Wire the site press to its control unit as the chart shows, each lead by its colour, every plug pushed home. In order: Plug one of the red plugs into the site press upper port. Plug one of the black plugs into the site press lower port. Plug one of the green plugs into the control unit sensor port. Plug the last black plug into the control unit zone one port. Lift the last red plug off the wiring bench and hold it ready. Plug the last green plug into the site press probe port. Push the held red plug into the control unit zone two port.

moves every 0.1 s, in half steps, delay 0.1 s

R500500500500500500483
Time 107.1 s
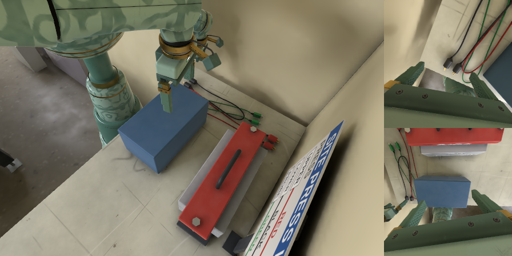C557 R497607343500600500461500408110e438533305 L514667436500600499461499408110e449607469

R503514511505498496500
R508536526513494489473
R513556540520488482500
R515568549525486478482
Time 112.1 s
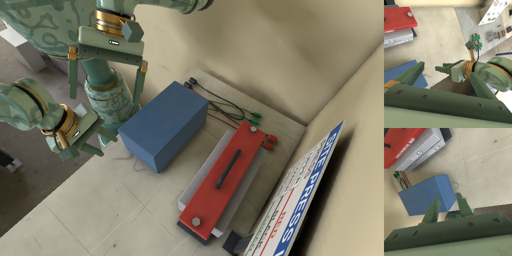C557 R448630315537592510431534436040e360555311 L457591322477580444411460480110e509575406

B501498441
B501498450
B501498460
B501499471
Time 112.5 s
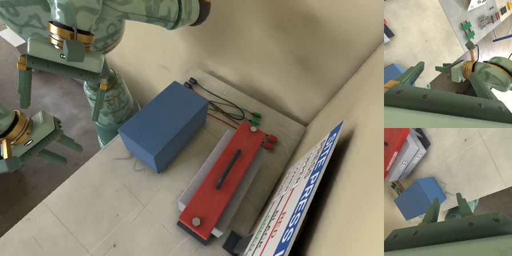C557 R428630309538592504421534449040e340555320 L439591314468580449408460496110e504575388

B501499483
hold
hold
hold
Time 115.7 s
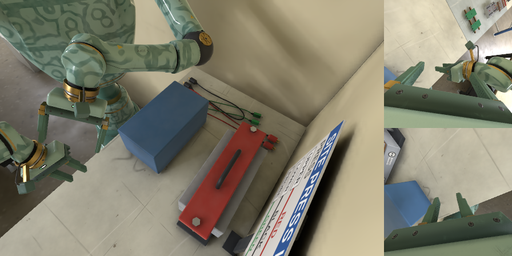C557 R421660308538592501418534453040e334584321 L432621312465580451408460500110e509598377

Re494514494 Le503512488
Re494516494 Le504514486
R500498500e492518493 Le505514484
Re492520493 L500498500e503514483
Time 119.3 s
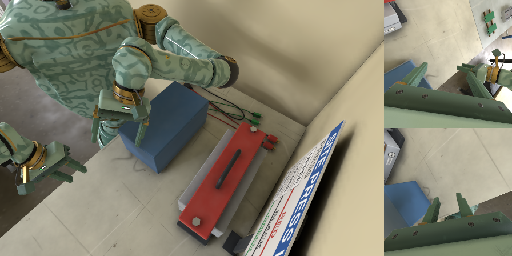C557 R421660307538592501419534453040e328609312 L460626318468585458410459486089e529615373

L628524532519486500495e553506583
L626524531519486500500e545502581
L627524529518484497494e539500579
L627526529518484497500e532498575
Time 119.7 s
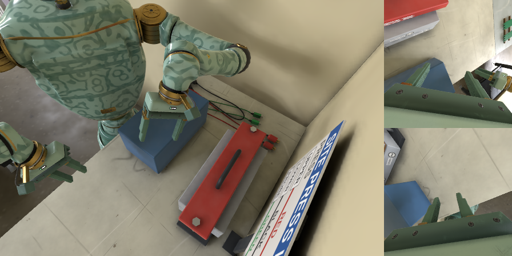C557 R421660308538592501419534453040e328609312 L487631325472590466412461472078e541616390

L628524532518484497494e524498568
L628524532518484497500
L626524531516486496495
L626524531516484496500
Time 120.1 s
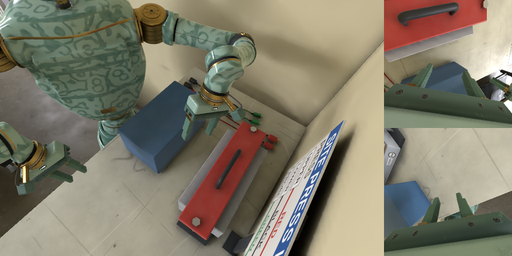C557 R421660308538592501419534453040e328609312 L516637331477594475416468456067e548616408

L626524531516484496494
L626522531516484496500
L626522531516484496494
L628522532516484493500
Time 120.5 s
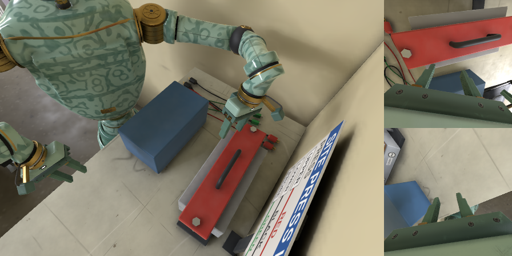C557 R421660308538592501419534453040e328609312 L539641337480596482420473446055e549615413

L626524531516484493495
L626524531516482493500
L626524531516482493494
L621532531514484492500
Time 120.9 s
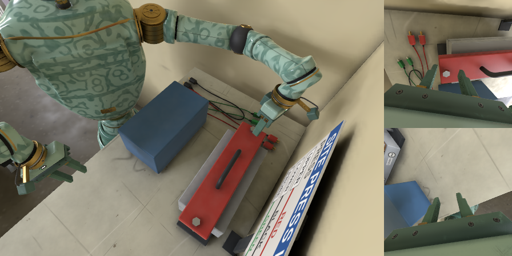C557 R421660308538592501418534453040e328609312 L565646343484598491427482434044e549614412

L611546529514484492495
L582574523514484492500
L549600515514484492496
L524606507512486491500
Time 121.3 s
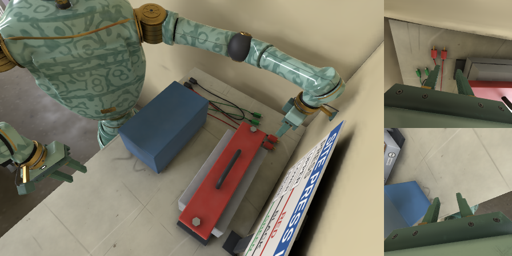C557 R421660308538592501418534453040e328609312 L586661348489599500436493424035e546617403

L508594502511488490500
L501576503507492492500
L499558502
L500532500
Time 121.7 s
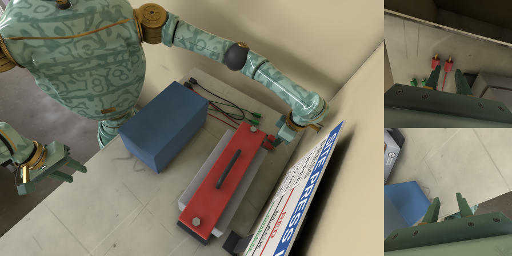C557 R421660308538592501419534453040e328609312 L587678349493600505441500420035e545624402

hold
hold
hold
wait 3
L497498501
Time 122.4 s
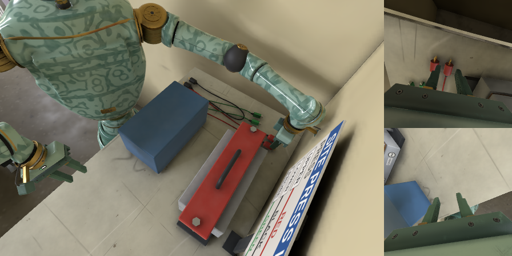C557 R421660308538592501418534453040e328609312 L587679348493600505440500420035e545624401

hold
L498498499
hold
hold
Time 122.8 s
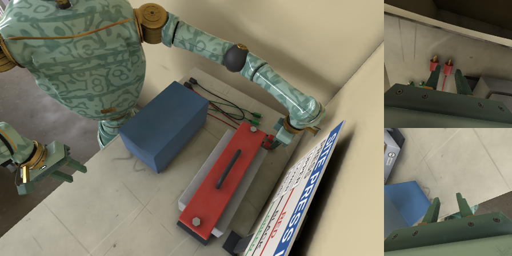C557 R421660308538592501418534453040e328609312 L587679348493600505440500420035e545624402

hold
L497522501499498497500
L496542500
L497546501499498497500
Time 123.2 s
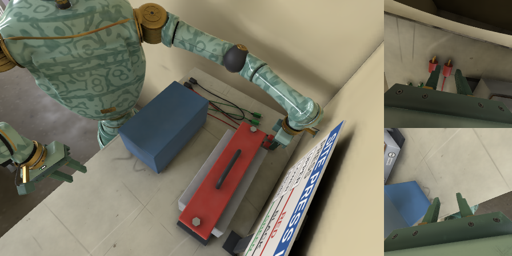C557 R421660308538592501419534453040e328609312 L586683348494600505441500419035e545626402

L499536502
L499520502
hold
hold
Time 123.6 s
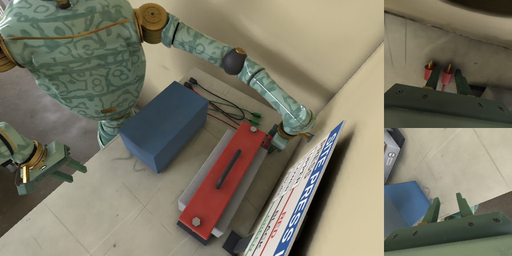C557 R421660308538592501419534453040e328609312 L586688348495600504442500419035e544628402

L500498500500500500465
hold
hold
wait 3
R513490505499502497500 L499464502
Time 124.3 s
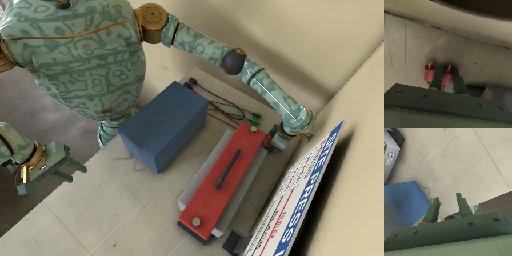C557 R421660308538592501418534453040e328609312 L586688348495600504442500419022e544628402

R529478510500504496500 L496424502
R543468514499506495500 L491392504
R549464515498508492500 L483378506499500502500
R555460517499508490500 L469372505498504508500
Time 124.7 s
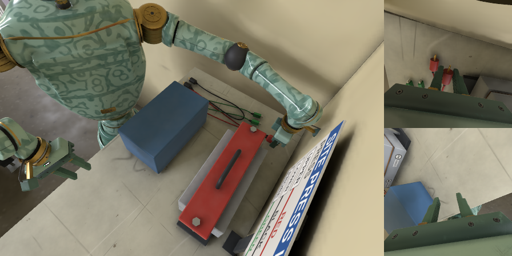C557 R427656309540591500418536455040e332608311 L585675348495600504442500419022e546624405

R559456519499508490500 L455376501496510514500
R563454519499508490500 L428400487495516520500
R563456519499508490500 L400428473492520525500
R561456518500508488500 L381454461490522529500
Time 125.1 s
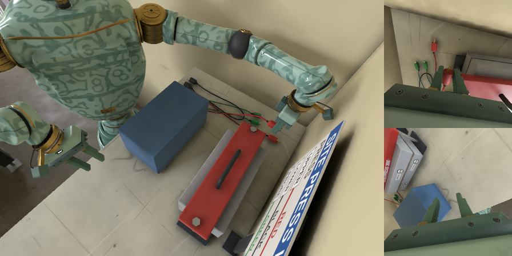C557 R439647313546589497418541460040e342605308 L576651348488599501437493423022e548614408

R560456520500508488500 L372472456487522530500
R560456520499508490500 L367482453484522530500
R560456520497508489500 L367484453484522530500
R561454518498508487500 L367482453483520529500e494522478
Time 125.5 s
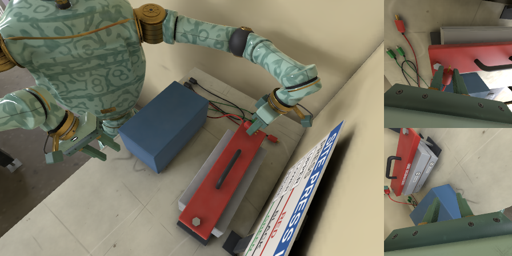C557 R452638316552585494419547465040e353601307 L551644339469595496429474435022e548613408

R560456520500508488500 L365480452481520528500
R559458519500508488500 L365482452481520528500
R555460517499508490500 L367480453479520527500
R552468515501506491500 L369480454479518527500
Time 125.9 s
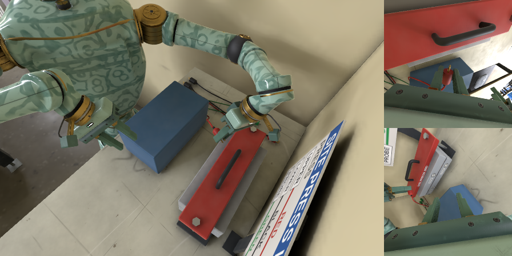C557 R465629320558581490421553469040e364598308 L524641330451587491427453450022e546618403

R548474513501506491500 L373480455477518526500
R542490509 L383482458478516524500e475540457
R535504504 L398482464480512521500
R525514501 L419486472485508517500
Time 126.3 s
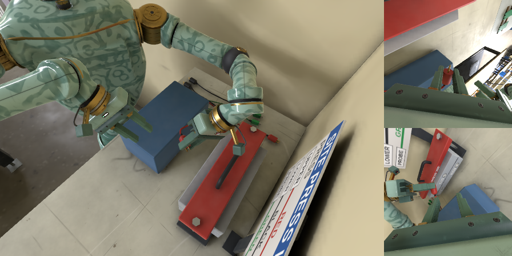C557 R475624323562578488423557473040e373595309 L498637321436575486431435468022e542624394

R517516499 L441488478488506512500
R508510498 L465492488493502508500
hold
hold
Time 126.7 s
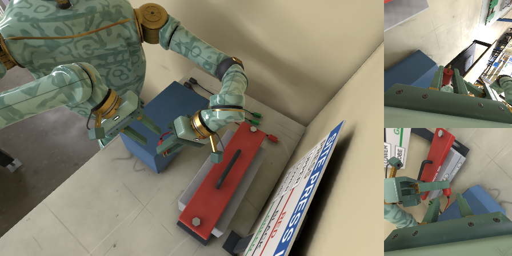C557 R479627322562578488423557473040e377597310 L486635316429568484435427477022e539628389

L500498500
hold
hold
hold
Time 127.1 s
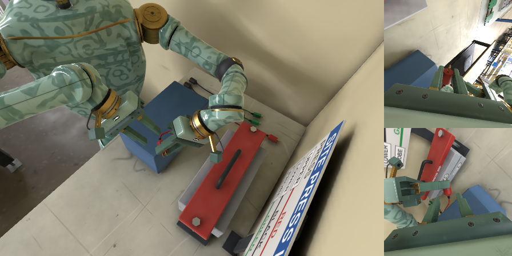C557 R479627322562578488423557473040e377597310 L485635316428568484436427477022e539628389

R497498501
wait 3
B500499502
B501495510
B502488521
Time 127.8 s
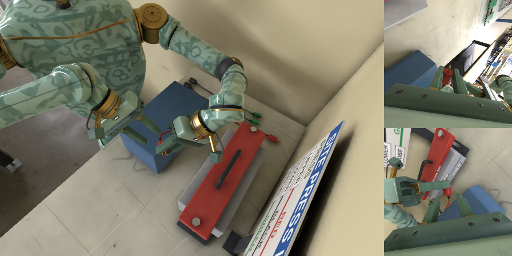C557 R479627322562578488423557472040e377597310 L486635316429568483436427477022e538628389

B504482533
B505477544
B506472553
B508467562
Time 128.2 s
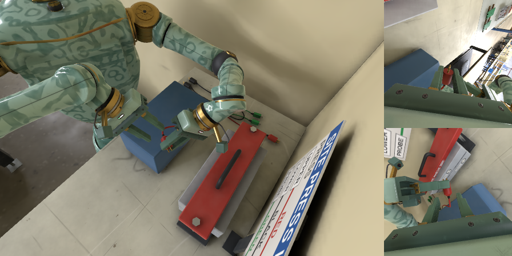C557 R482627326563578495426557464040e381597304 L489635320431568476439427470022e535628397

B509463570
B510460576
B510458579
B511457581
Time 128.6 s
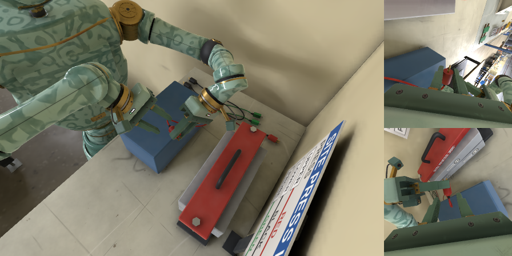C557 R487627333563578508435557450040e392597292 L495635330437568462446427458022e525628413

B511457582
B511458581
B510459578
B509461573
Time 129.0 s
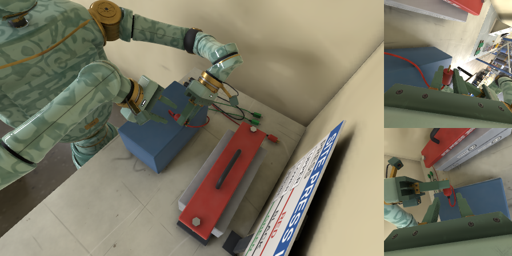C557 R491627343559578522448557436040e408597280 L499635341448568448458427447022e508628430

B508465567
B507469559
B506474549
B505479539
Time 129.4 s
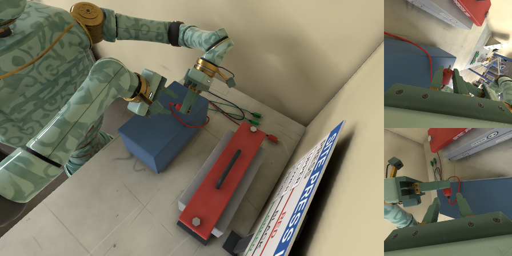C557 R492627352554578533461557428040e423597274 L500635351458568440468427440022e492628441

B503485528
B502491517
hold
hold
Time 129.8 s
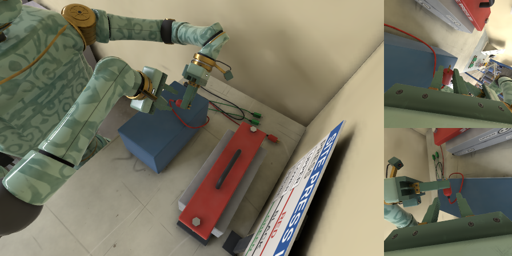C557 R492627355551578537467557425040e430597272 L500635355463568437473427437022e484629444

hold
hold
R514516508493500503500
R527534516488502504500
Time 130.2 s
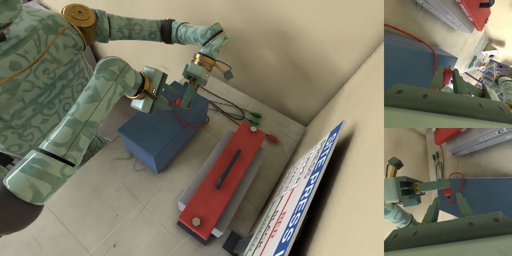C557 R492627355551578536466557425040e430597272 L500635355463568437473427437022e484628444

R530538520489502503500
R521530515
R510516506
R502506501
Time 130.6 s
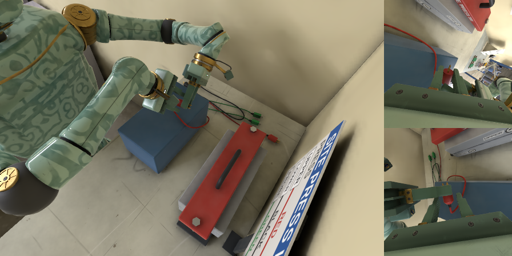C557 R498635358550581531465552422040e434598279 L501635355463568437473427438022e484628444

hold
R497500501500500500460
hold
R498498499
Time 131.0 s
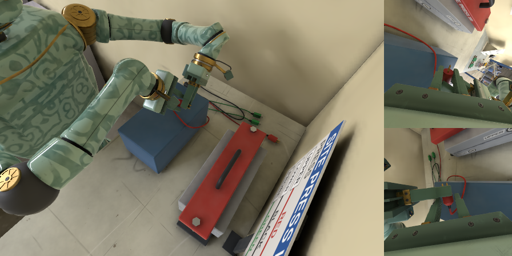C557 R498635358550581531465552422023e434598279 L501635355463568437473427437022e484628444

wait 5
R499498502
hold
hold
hold
L498500499500500500522
hold
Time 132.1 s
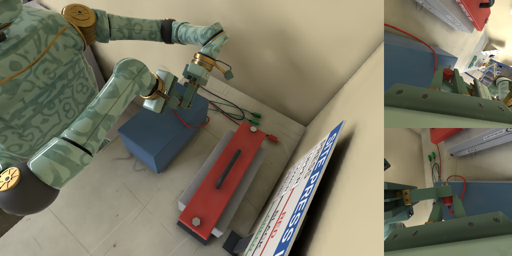C557 R498635358550581531465552422022e434598280 L501635355463568437473427438022e484628444

hold
hold
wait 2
L505486515
L517464538
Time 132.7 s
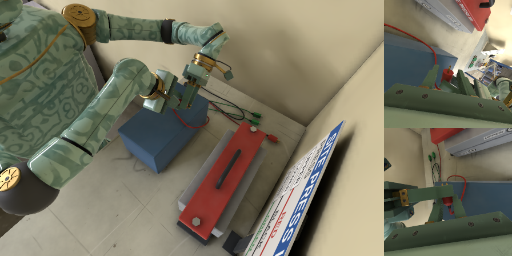C557 R498635358550581531465552422022e434598280 L501635355463568437473427438044e484629444

R502506480493502503500 L504464563
R510520445480506509500 L470492585
R518532408468510514500 L437524593500500500497
R521542382460512520500 L418544591
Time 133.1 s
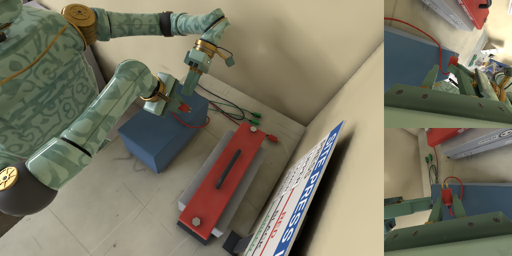C557 R499637353548584525462546420022e434597279 L500630367463568436473427438044e481625454

R521542375457512521500 L423548575498508492500
R520538384460512520500 L443542557496520476500
R516530403465510516500 L465532542492532463500
R512524426473508514500 L479524534490540454500
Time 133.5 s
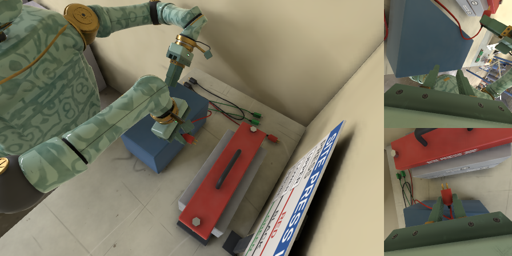C557 R503647327534594494450513415022e433591280 L485640383466570437460429442041e465625476

R508512451481506508500 L488520532489544452500
R503504479491504504500 L493518531490546450500
L498518531492546451500
L501518533494548452500
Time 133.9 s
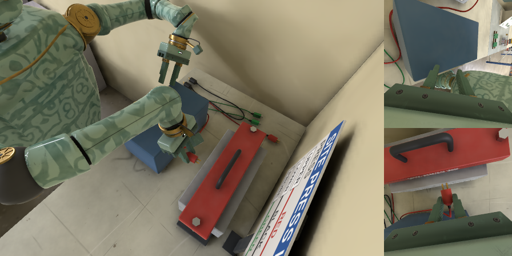C557 R505649318529594483446501416022e433590282 L483644389472575441427443463041e461623480

L506518534494548452497
L508516533497548451500e477484519
L510516534498550452500
L513516533499550455500
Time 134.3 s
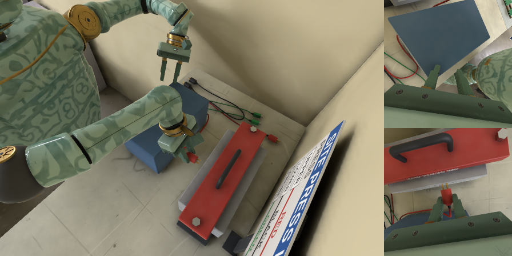C557 R505649318529594483446501416022e433590283 L484648396480581445404473494038e456620485

L514514532499550455500
L514514532502552454500
L514514532503552455500
L514514532504552458500
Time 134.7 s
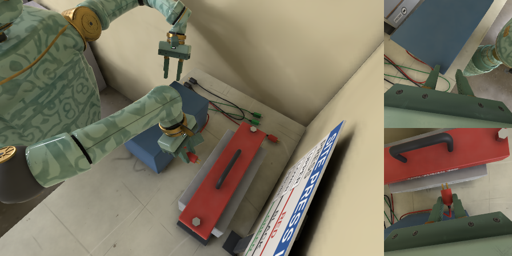C557 R505649318529594483446501416022e433590282 L488651403489586450405505530038e451612488

L513512533506554459500
L514512534507556457500
L515514533509556458497
L514514532509554461500
